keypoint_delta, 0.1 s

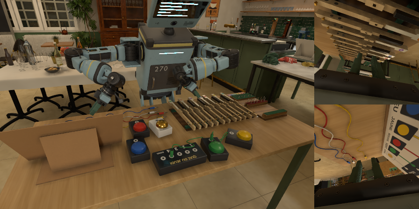R -326 453 771, -61 74 -27, 33 -7 -94, 26. L 263 453 1003, 63 75 22, -38 4 92, 26. Base. Camera 602, 1 47 89, 100 -2 0

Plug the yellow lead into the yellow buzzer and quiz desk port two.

R497509503487487495492492497 L495510503512487506509490505 B500500500
